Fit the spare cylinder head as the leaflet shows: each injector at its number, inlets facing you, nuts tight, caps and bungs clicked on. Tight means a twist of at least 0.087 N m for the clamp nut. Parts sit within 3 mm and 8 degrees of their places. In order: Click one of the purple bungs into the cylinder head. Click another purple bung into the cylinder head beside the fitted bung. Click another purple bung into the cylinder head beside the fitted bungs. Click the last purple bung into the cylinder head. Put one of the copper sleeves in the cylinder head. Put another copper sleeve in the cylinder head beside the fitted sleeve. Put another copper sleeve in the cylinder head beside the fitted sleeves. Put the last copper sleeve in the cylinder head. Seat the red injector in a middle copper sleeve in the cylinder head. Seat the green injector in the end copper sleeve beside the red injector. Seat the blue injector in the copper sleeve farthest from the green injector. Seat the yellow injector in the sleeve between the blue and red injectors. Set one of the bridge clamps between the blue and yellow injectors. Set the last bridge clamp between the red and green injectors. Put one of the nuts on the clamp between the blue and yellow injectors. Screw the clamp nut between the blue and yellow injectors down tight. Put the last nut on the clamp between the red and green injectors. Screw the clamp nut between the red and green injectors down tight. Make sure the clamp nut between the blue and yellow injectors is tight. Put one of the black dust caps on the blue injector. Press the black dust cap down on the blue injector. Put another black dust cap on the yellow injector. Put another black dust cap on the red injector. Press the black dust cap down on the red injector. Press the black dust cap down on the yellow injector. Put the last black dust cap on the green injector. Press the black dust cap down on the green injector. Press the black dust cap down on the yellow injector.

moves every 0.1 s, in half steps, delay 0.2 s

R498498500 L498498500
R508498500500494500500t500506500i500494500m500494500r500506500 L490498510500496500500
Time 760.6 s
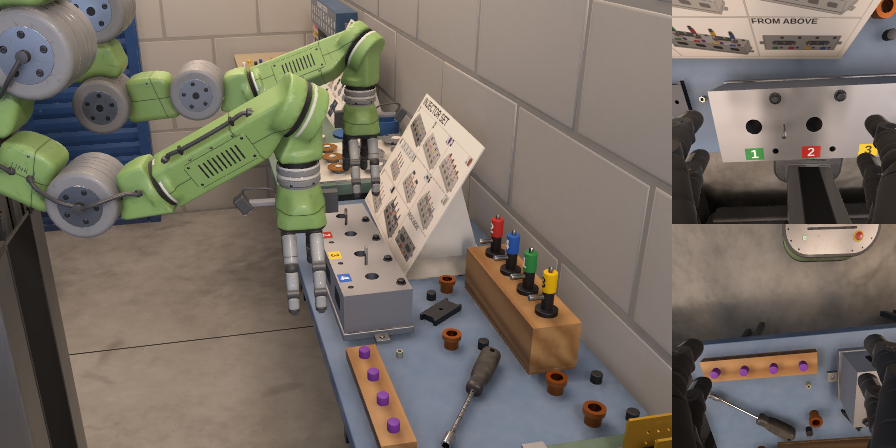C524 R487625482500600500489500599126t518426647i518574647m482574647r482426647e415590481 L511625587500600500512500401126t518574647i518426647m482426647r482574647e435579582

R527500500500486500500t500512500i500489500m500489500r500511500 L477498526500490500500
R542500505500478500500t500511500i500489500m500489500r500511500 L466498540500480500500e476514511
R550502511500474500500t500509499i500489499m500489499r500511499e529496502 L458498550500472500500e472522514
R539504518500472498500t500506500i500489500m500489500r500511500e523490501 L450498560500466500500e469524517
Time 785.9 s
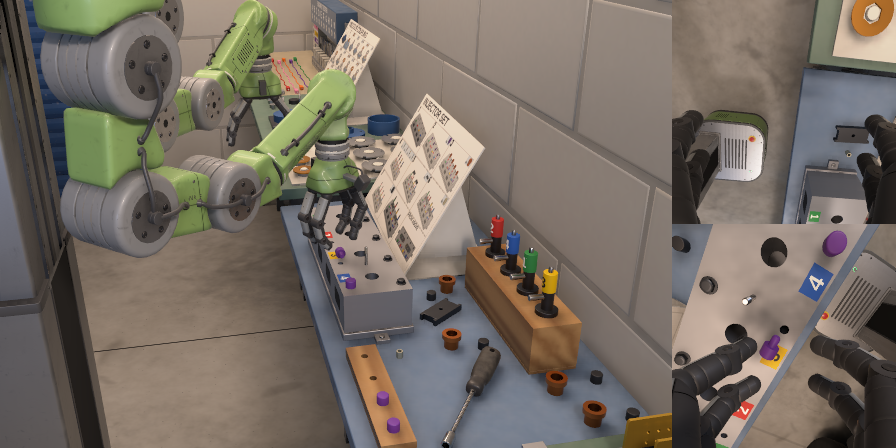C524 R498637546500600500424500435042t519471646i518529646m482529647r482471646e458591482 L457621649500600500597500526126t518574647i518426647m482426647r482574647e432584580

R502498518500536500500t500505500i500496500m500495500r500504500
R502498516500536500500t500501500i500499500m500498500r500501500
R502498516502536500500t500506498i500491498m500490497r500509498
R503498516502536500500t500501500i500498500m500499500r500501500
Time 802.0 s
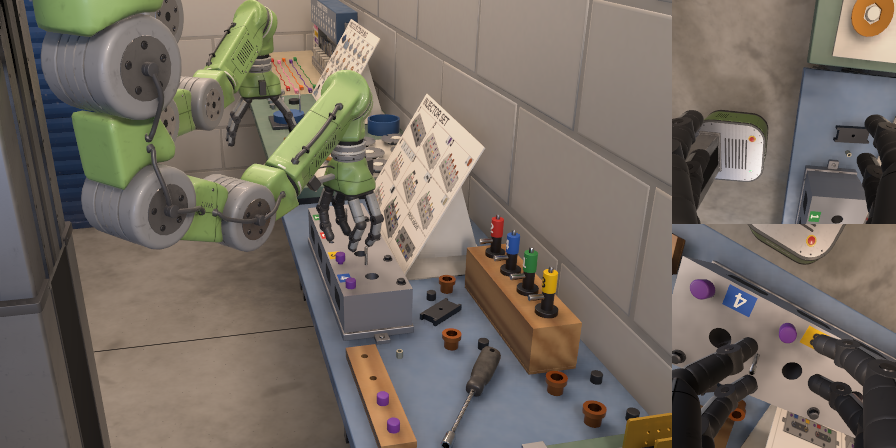C524 R504637545500600501436500577043t518471647i518531648m482529646r482468647e462600485 L457621649500600500597500526126t518574647i518426647m482426647r482574647e432584580

hold
R507506486
R515514476
R519516473
R517518474r500494502
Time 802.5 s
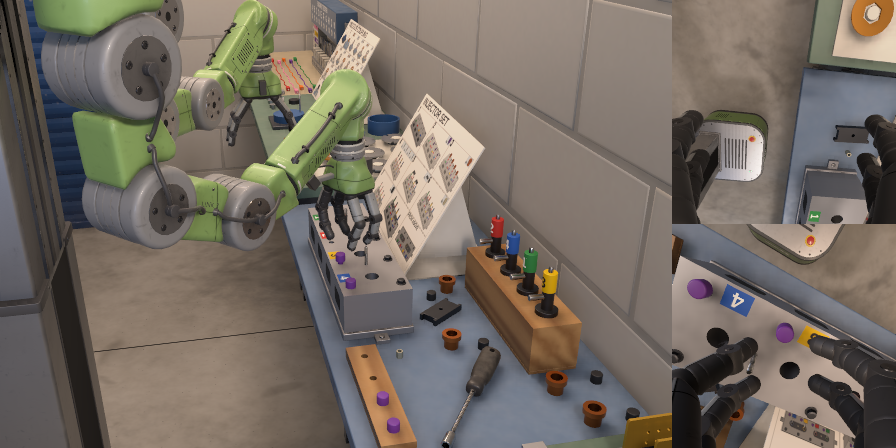C524 R505638545500600501436500577041t518471647i518529647m482529646r482471646e462600485 L457621649500600500597500526126t518574647i518426647m482426647r482574647e432584580

R512518479r500488504
R508510488r500496501
R501510496r500499500
R498514498r500501499
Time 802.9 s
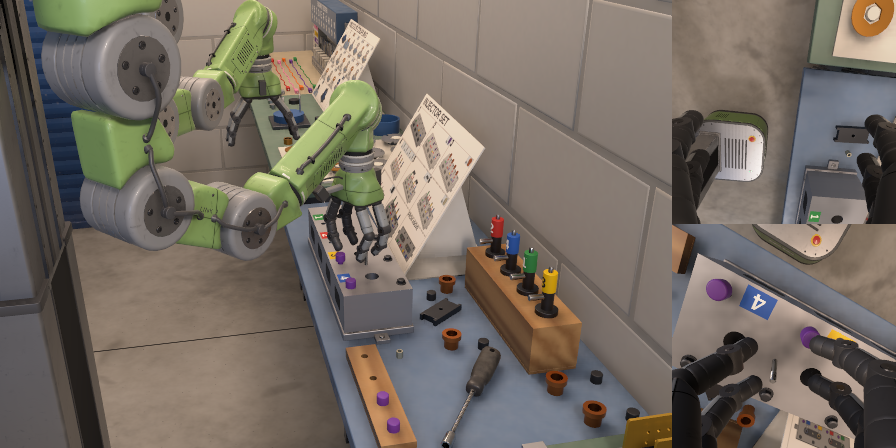C524 R508641541500600501436499577041t518471647i518529647m482529646r482471647e463602482 L457621649500600500597500526126t518574647i518426647m482426647r482574647e432584580

R498518498
R499522496i500504502
R499526494i500506503
R498530492i500507504
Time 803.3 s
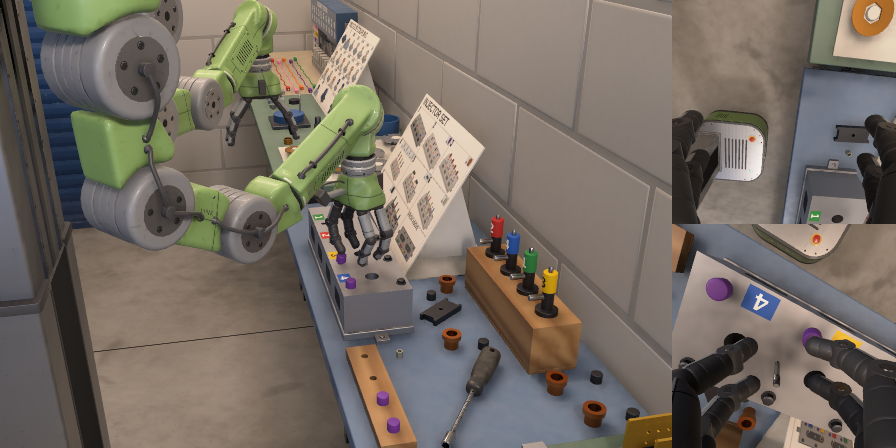C524 R508643541499600501436499577037t518471647i518524644m482529646r482471646e463603482 L457621649500600500597500526126t518574647i518426647m482426647r482574647e432584580

Ri500509505e492498493
Ri500511506
Ri500512507
Ri500513508
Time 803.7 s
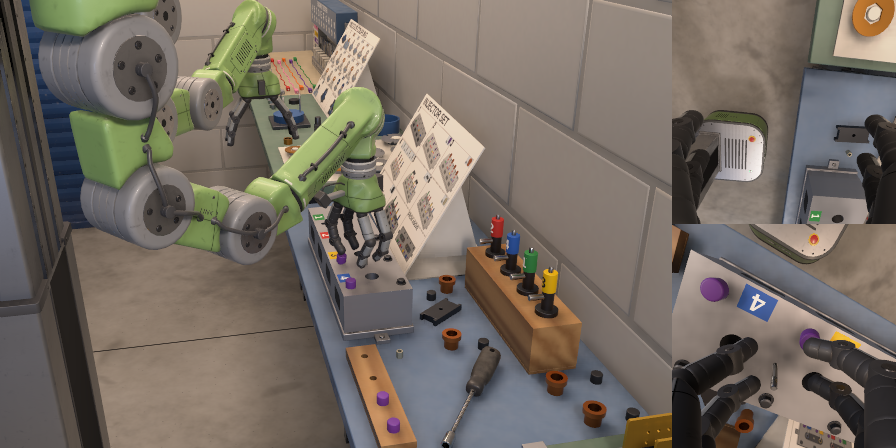C524 R508643541498600502436497577036t518471647i518523642m482529646r482471646e463603482 L457621649500600500597500526126t518574647i518426647m482426647r482574647e432585580

Ri500514508
R499526494i500516508
R497526495i500517508
R495526497i500519508
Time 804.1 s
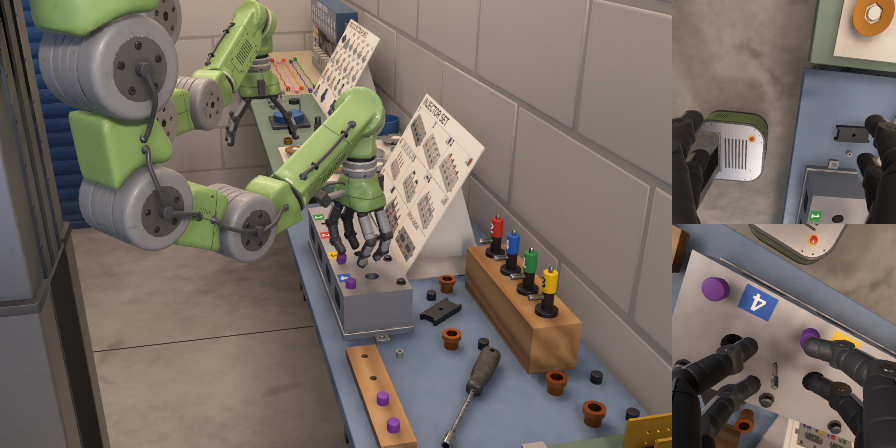C524 R508643541498600502436497577036t518471647i518523643m482529646r482471646e463602482 L457621649500600500597500526126t518574647i518426647m482426647r482574647e432585580

R495528497
R495530497i500521507
R495530497i500523506
R495532497i500525506
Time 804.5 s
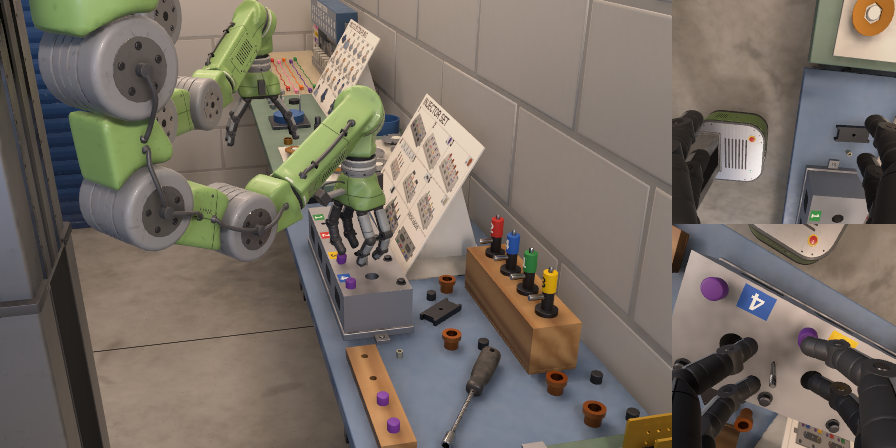C524 R508643541498600502436497577033t518471647i518521645m482529646r482471646e463602482 L457621649500600500597499526126t518574647i518426647m482426647r482574647e432585581

R495532497i500527506
Ri500529506
Ri500531506
Ri500532505
Ri500534505
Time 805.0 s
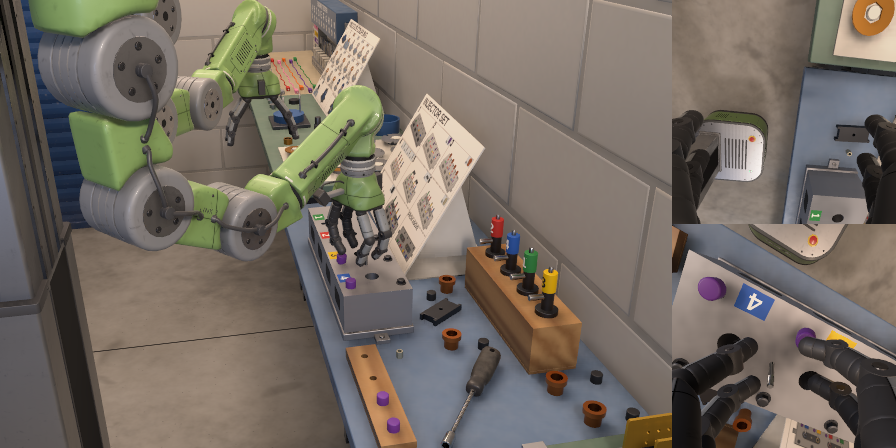C524 R508643541498600502436498577033t518471647i518520644m482529646r482471646e463602483 L457621649500600500597499526126t518574647i518426647m482426647r482574647e432585581

R495528497t500504500i500514506m500498501r500502501
R497516495t500509499i500499504m500493500r500508500
R497502495t500513499i500494503m500489500r500512500
R498492492t500513500i500493503m500488500r500513500
R498486492t500505500i500497501m500489500r500511500
R494486499t500504500i500496500m500495500r500505500
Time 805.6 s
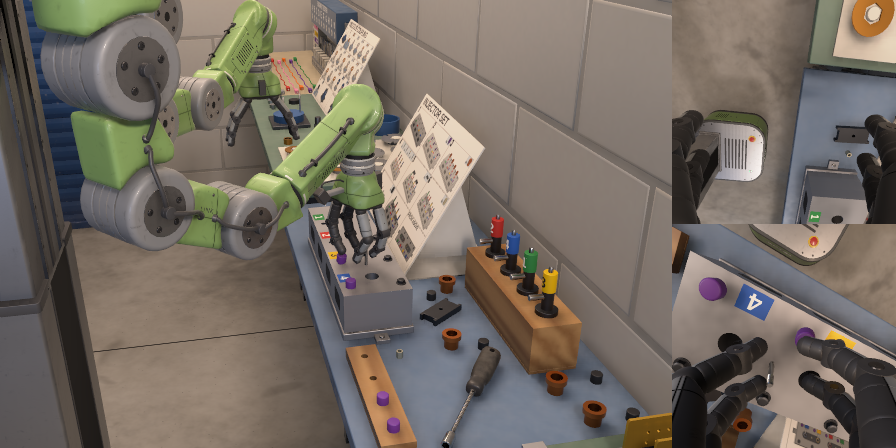C524 R508642541499600501436499577016t518484646i518516647m482519647r482481647e463602482 L457622649500600500597500526126t518574647i518426647m482426647r482574647e432585581

R489490507t500501500m500499500r500502499
R486496511t500506498i500491497m500495497r500509496
R485498514t500511495i500484493m500486493r500520491
R483498514500500500500t500514493i500479489m500480490r500528487
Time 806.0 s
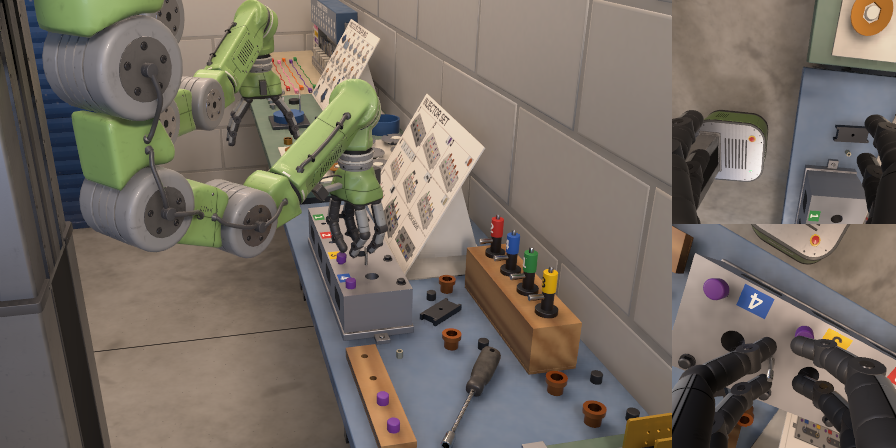C524 R507640542500600501436500577008t518488646i518512646m482514646r482479648e463601483 L457621649500600500597500526126t518574647i518426647m482426647r482574647e432584580

R481498515i500485492m500485493
R487498507t500503499i500495498m500499501r500507498
R493498504t500497502i500504502m500507504r500497502
R496502501t500494502i500507503m500509504r500494503
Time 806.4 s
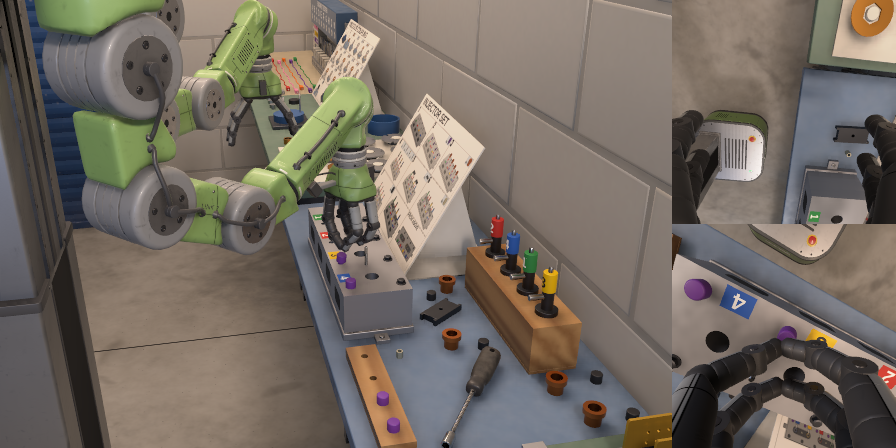C524 R505640545500600500436500577000t518493644i518504643m482504641r482493643e462601484 L457621649500600500597500526126t518574647i518426647m482426647r482574647e432584580

R498504500t500495502i500508503m500507504r500495503
R498504500m500504502
Ri500503501m500501501
hold
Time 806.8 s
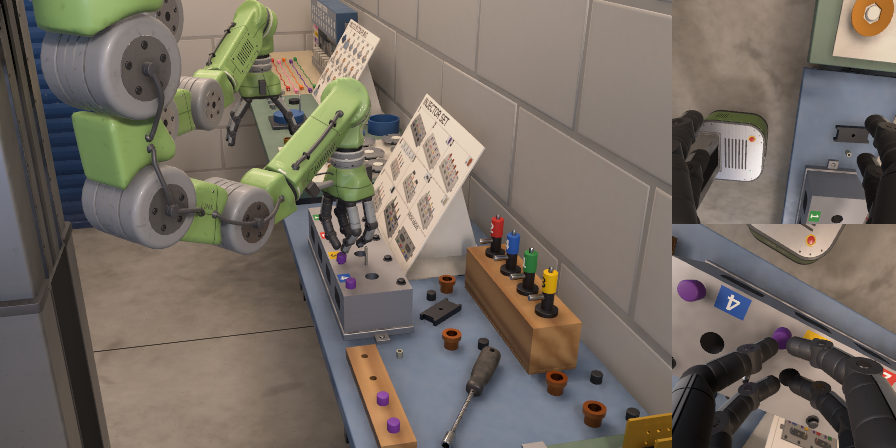C524 R504641546500600500436500577007t518488646i518511646m482512646r482488646e462601485 L457621649500600500597500526126t518574647i518426647m482426647r482574647e432584580

Rt500501500i500499500r500501500
hold
R501502496
R503506493
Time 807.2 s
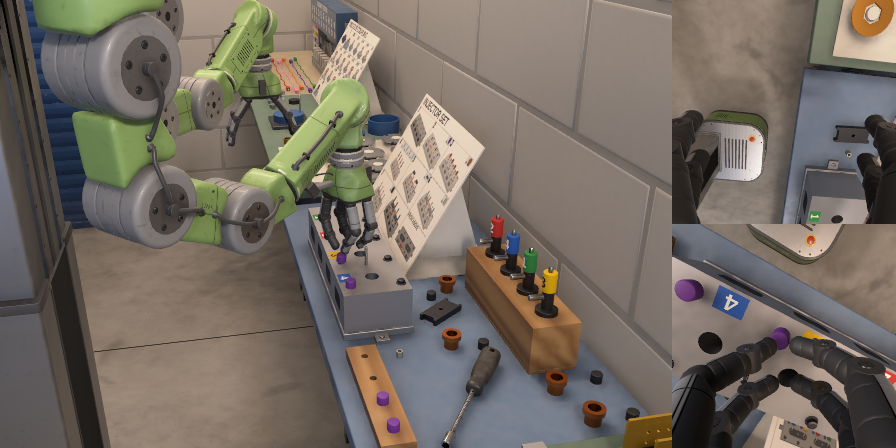C524 R504641546500600500436500577008t518488646i518512646m482513646r482488647e462601485 L457621649500600500597500526126t518574647i518426647m482426647r482574647e432584580

R501510496
R500510498
R498510498r500499500
R495508497
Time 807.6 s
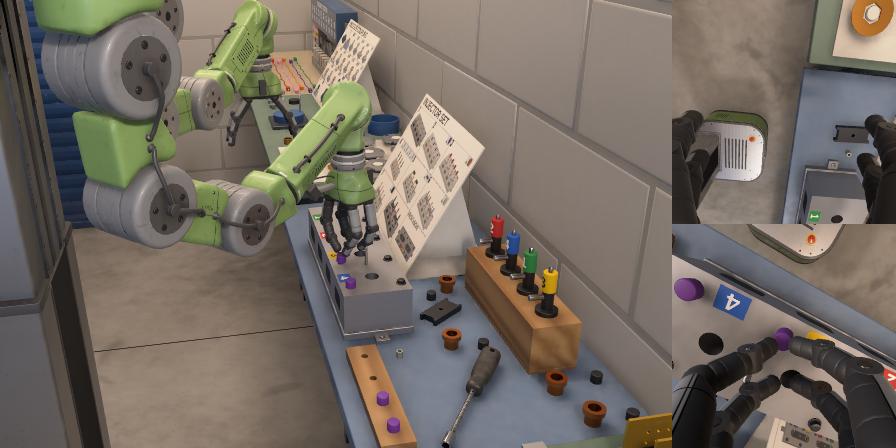C524 R504642546500600500436500577007t518488646i518512646m482513646r482490646e462602485 L457621649500600500597500526126t518574647i518426647m482426647r482574647e432584580

R495506497
R495508497i500501501r500497501
R495512497t501500500r500496501
R495518495
R495522495
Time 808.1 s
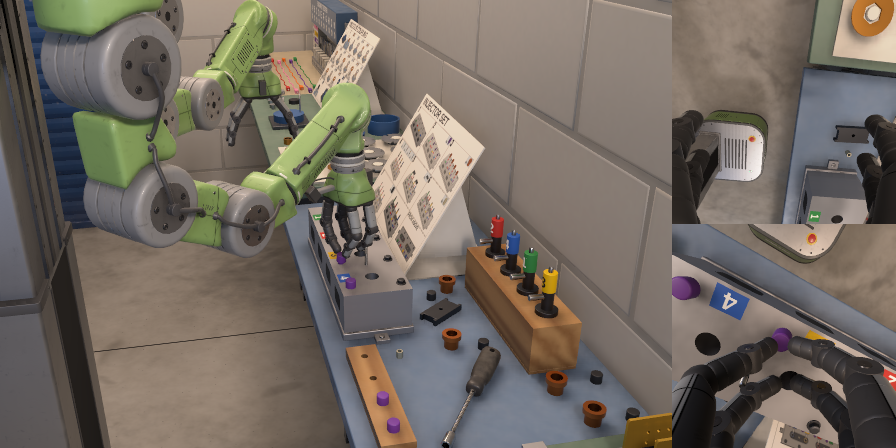C524 R504643546500600500436500577008t518488646i518512646m482513646r482490646e462602485 L457621649500600500597500526126t518574647i518426647m482426647r482574647e432584580

R494526493t500501501r500495501
R492524493t500501500i500495498m500496499r500501500
Rt500505499i500490496m500492497r500506498
Rm500492497r500506498
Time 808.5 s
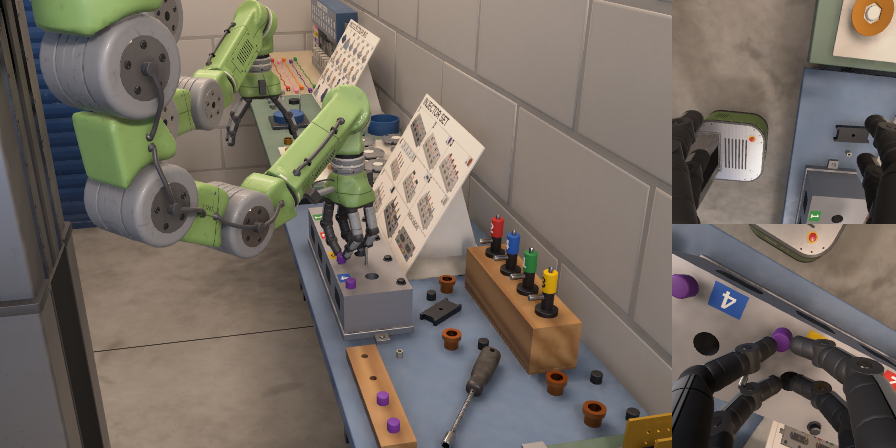C524 R505644546501600500436500577009t519487646i518513647m482513646r482490646e462602485 L457621649500600500597500526126t518574647i518426647m482426647r482574647e432584580

hold
Rt500503500i500493498m500498499r500502499
R493508495t500501500i500498499m500499500r500501500
R493498495t500499500i500501500m500501500r500499500
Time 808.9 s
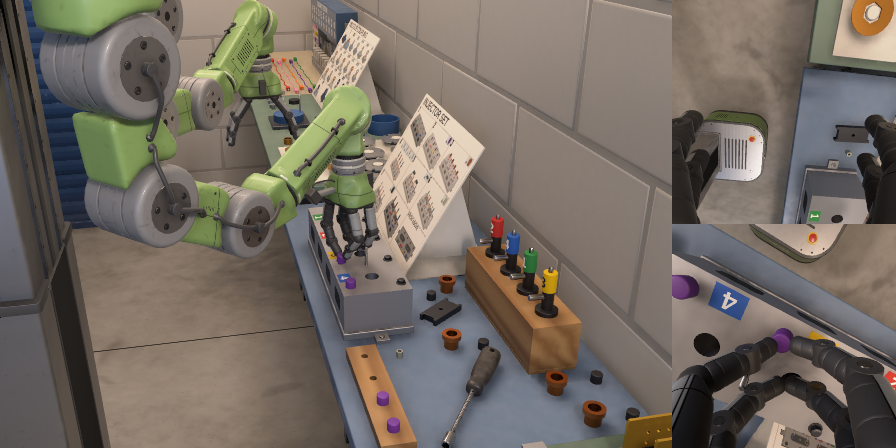C524 R505644546500600500436500577008t519488645i518512647m482507645r482494645e462602485 L457621649500600500597500526126t518574647i518426647m482426647r482574647e432585580

R495492495t500498500i500501500m500502500r500498500
R497488495t500498500i500502500m500503500r500497500
Rt500497500i500503500m500503500r500497500
Rt500494501i500507500m500509501r500491501
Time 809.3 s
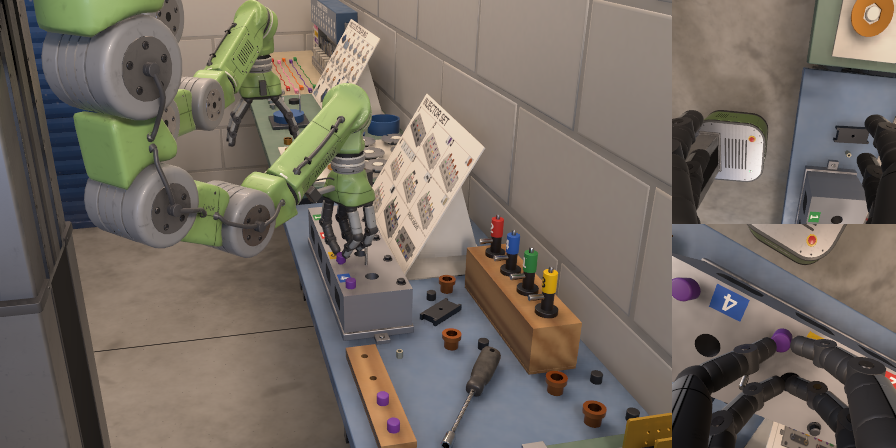C524 R504643546500600500436500577011t518486645i518513647m482509645r482492645e462602485 L457622649500600500597500526126t518574647i518426647m482426647r482574647e432585580

R499500496t500490501i500510500m500513501r500486501
R500504498t500492501m500512501r500485501
R498510498m500508501r500484502
R497514497r500484503
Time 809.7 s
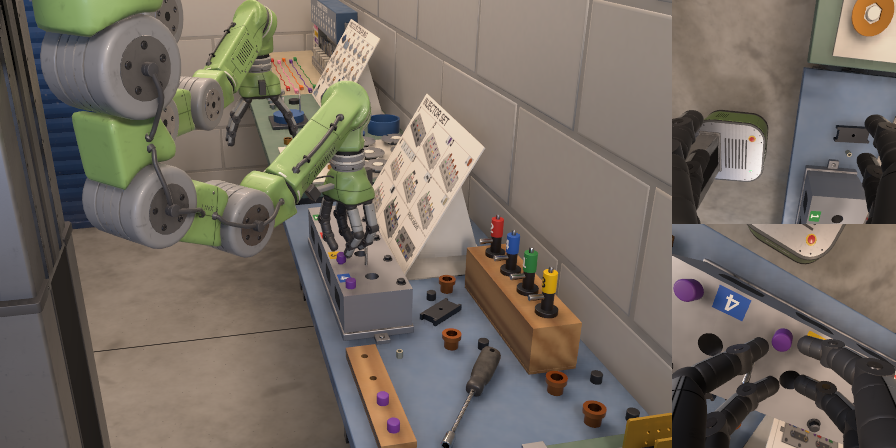C524 R504642546500600501436500577026t518479646i518521647m482518646r482486645e462602485 L457621649500600500597500526126t518574647i518426647m482426647r482574647e432584580

R497516495r500484503
R496514493r500485503
R496508493m500501500r500489501
Rr500492501
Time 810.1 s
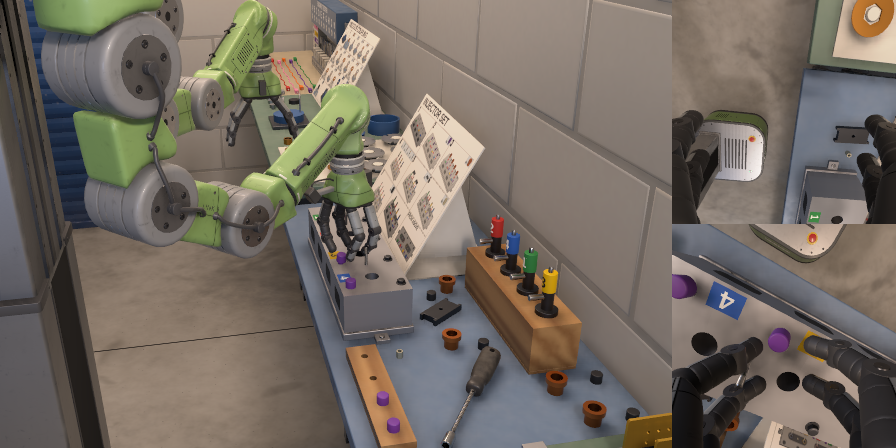C524 R504644546501600500436500576032t518476646i518524647m482524646r482474646e462603485 L457621649500600500597500526126t518574647i518426647m482426647r482574647e432584580

hold
hold
R496490493r500493502
R496476493r500494502
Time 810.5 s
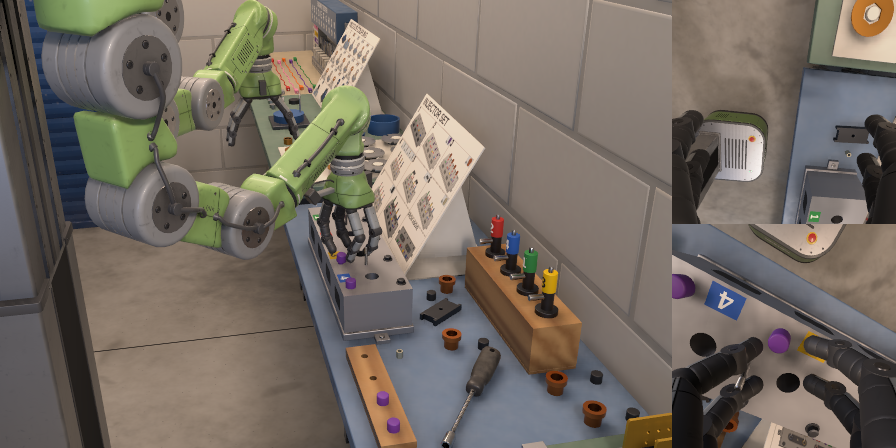C524 R504644546500600501435500576032t518476646i518524647m482524646r482473646e462603485 L457621649500600500597500526126t518574647i518426647m482426647r482574647e432584580

R496466493500498500500
R495462495500492500500r500498500
R491468498500482500500r500501500
R492480500500472500500r500504499
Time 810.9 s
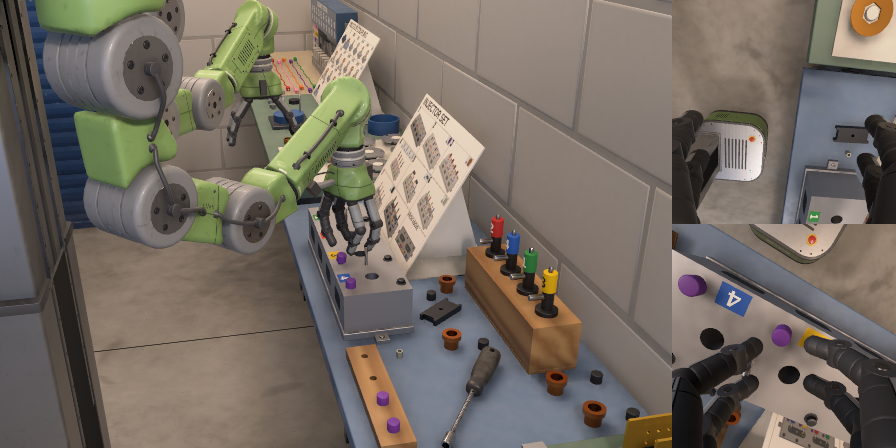C524 R504638546500600501433500574032t518476646i518524647m482524646r482469648e462600485 L457621649500600500597500526126t518574647i518426647m482426647r482574647e432584580

R495490503500464500500r500506499
R497496503500464500500r500506499
R497498503500464500500
R494498501500464500500
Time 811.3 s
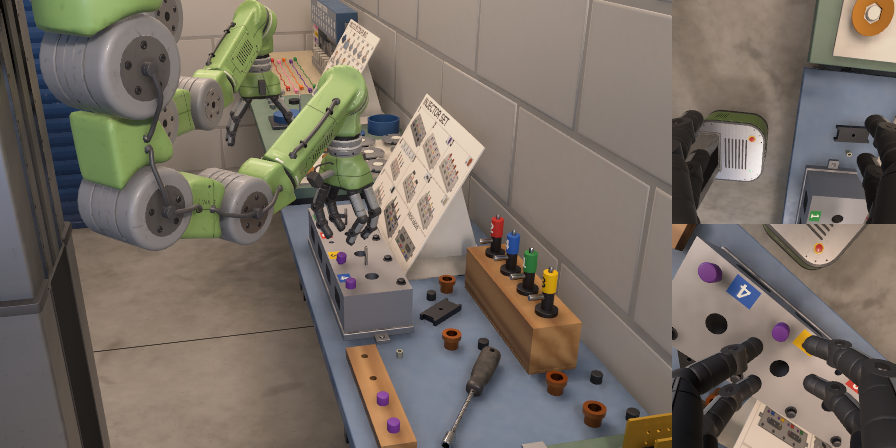C524 R503636546500600501418500557032t518476646i518524647m482524646r482473647e462597485 L457621649500600500597500526126t518574647i518426647m482426647r482574647e432584580

R492500500500464500500
R491500498500464500500
R493500497500464500500
R494498499500464500500
